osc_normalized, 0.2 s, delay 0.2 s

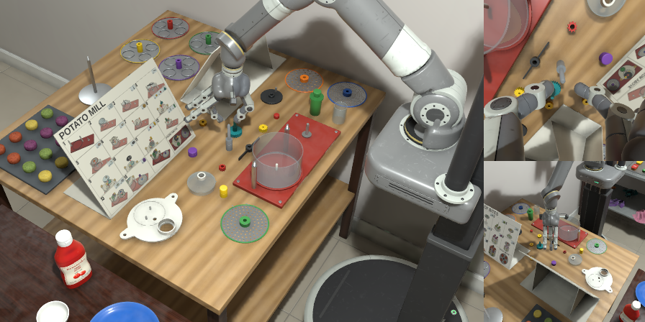R 641 59 141, 6 5 -100, 82 57 7, 30, tips 0 -28 176, 30 125 157, 0 26 178, -30 122 159. Camera -149 1188 1373, 38 -58 -72, -84 -55 0

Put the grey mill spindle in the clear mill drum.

[0.000, 0.000, -0.073, 0.000, 0.000, 0.000, 0.60, 0.000, 0.000, 0.000, 0.000, 0.000, 0.000, 0.000, 0.000, 0.000, 0.000, 0.000, 0.000]
